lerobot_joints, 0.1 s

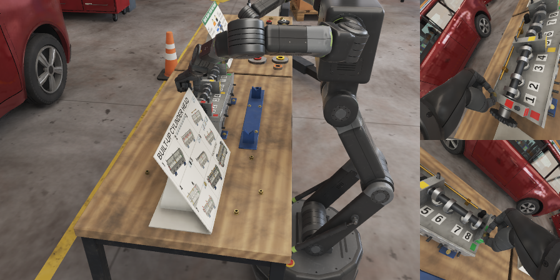R joints 93 70 -110 118 48 -53 64, 451 -297 188, 0 0 -100, 100 2 0, 1, tips 15 35 124, 17 58 125, 6 45 63, -10 42 56, -22 41 51. L joints 103 34 -124 98 74 -29 37, 515 93 187, -1 0 -100, -77 63 1, 1, tips 15 -35 124, 16 -58 124, 7 -45 62, -10 -42 56, -22 -42 51. Torso joints 387. Base. Camera 200 1379 860, 16 -82 -55, -98 -18 -1
{"right_j1.pos": 92.7, "right_j2.pos": 69.6, "right_j3.pos": -109.9, "right_j4.pos": 118.5, "right_j5.pos": 48.1, "right_j6.pos": -52.9, "right_j7.pos": 64.3, "right_grip.pos": 1, "right_thumb_x.pos": 14.6, "right_thumb_y.pos": 35.3, "right_thumb_z.pos": 124.3, "right_index_x.pos": 17.4, "right_index_y.pos": 57.8, "right_index_z.pos": 124.7, "right_middle_x.pos": 6.3, "right_middle_y.pos": 45.3, "right_middle_z.pos": 62.8, "right_ring_x.pos": -10.0, "right_ring_y.pos": 42.5, "right_ring_z.pos": 56.1, "right_little_x.pos": -21.7, "right_little_y.pos": 41.5, "right_little_z.pos": 51.0, "left_j1.pos": 103.3, "left_j2.pos": 33.5, "left_j3.pos": -124.3, "left_j4.pos": 97.9, "left_j5.pos": 74.1, "left_j6.pos": -29.3, "left_j7.pos": 37.5, "left_grip.pos": 1, "left_thumb_x.pos": 15.2, "left_thumb_y.pos": -35.3, "left_thumb_z.pos": 123.8, "left_index_x.pos": 15.9, "left_index_y.pos": -58.0, "left_index_z.pos": 124.3, "left_middle_x.pos": 6.9, "left_middle_y.pos": -45.1, "left_middle_z.pos": 62.3, "left_ring_x.pos": -10.0, "left_ring_y.pos": -42.2, "left_ring_z.pos": 56.2, "left_little_x.pos": -21.9, "left_little_y.pos": -41.7, "left_little_z.pos": 50.8, "t1.pos": 387.5, "forward.pos": 0.0, "left.pos": 0.0, "turn_left.pos": 0.0}

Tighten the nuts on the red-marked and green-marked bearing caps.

{"right_j1.pos": 91.5, "right_j2.pos": 66.6, "right_j3.pos": -108.3, "right_j4.pos": 120.1, "right_j5.pos": 44.0, "right_j6.pos": -63.6, "right_j7.pos": 80.2, "right_grip.pos": 0, "right_thumb_x.pos": 18.4, "right_thumb_y.pos": 51.0, "right_thumb_z.pos": 118.9, "right_index_x.pos": 18.5, "right_index_y.pos": 43.6, "right_index_z.pos": 118.8, "right_middle_x.pos": 6.3, "right_middle_y.pos": 44.8, "right_middle_z.pos": 62.8, "right_ring_x.pos": -10.0, "right_ring_y.pos": 43.4, "right_ring_z.pos": 55.6, "right_little_x.pos": -21.1, "right_little_y.pos": 41.0, "right_little_z.pos": 51.3, "left_j1.pos": 100.1, "left_j2.pos": 35.2, "left_j3.pos": -120.1, "left_j4.pos": 93.5, "left_j5.pos": 94.1, "left_j6.pos": -28.4, "left_j7.pos": 5.1, "left_grip.pos": 0, "left_thumb_x.pos": 16.6, "left_thumb_y.pos": -50.0, "left_thumb_z.pos": 118.4, "left_index_x.pos": 17.8, "left_index_y.pos": -44.6, "left_index_z.pos": 119.0, "left_middle_x.pos": 6.9, "left_middle_y.pos": -45.1, "left_middle_z.pos": 62.1, "left_ring_x.pos": -10.2, "left_ring_y.pos": -42.4, "left_ring_z.pos": 56.0, "left_little_x.pos": -21.5, "left_little_y.pos": -41.8, "left_little_z.pos": 50.6, "t1.pos": 386.6, "forward.pos": 0.1, "left.pos": 0.0, "turn_left.pos": 0.0}
